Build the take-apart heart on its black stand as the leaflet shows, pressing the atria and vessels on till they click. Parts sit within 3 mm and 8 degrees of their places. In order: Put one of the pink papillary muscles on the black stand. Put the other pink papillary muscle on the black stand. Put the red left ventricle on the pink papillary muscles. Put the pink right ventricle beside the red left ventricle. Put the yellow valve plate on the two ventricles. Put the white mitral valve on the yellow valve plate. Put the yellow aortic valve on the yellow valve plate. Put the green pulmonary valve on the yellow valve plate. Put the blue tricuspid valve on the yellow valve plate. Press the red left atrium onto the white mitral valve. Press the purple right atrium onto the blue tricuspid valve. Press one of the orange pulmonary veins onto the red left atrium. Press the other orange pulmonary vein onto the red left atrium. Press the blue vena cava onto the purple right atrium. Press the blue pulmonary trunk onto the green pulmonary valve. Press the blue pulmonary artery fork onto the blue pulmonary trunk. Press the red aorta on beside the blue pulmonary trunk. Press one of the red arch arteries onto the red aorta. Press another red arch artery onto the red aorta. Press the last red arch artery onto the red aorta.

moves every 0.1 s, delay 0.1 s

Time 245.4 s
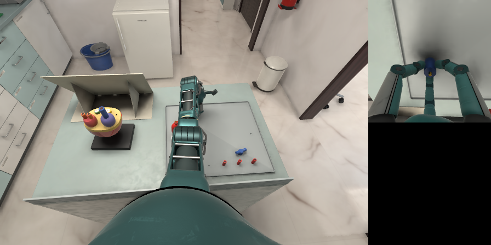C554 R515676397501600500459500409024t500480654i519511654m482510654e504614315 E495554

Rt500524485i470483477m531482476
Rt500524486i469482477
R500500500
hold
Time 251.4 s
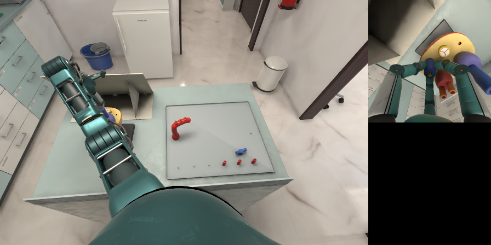C554 R409639369500600498527498404021t500482651i517510652m484509652e453602305 E495554

R500504500i469483478m531484477
Ri469484478m531484477
Ri469484478m531484477
Ri469484478m531484477
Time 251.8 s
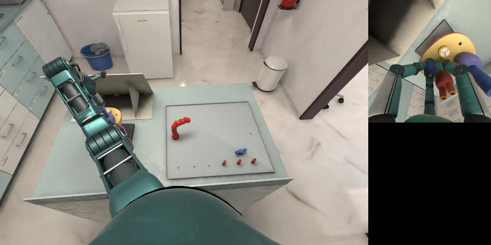C554 R408639369500600498527498404021t500482651i517510652m484509652e452602305 E495554

R500503500i469483478m531484477
R500502500i469484477m531484477
R500501500t500517491i475487484m525487484
R500500500t500506498i491495496m509495496
Rt500499500i500500501m499500500
Rt500499500i501500500
Rt500498500i501501500m499501500
Rt500498499i501501499m499501499
Rt500495500i504502500m496503500
Rt500495500i505503500m495503500
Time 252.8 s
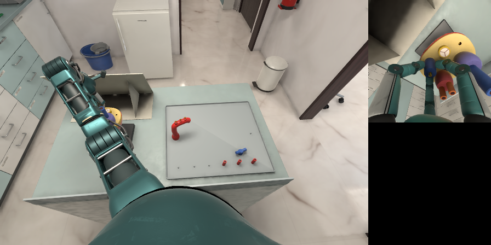C554 R409639369500600498527498404027t500479652i520511652m481511652e453602305 E495554

Rt500496501i503502500
Rm498501500
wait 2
R500498500
R500493500e500493500
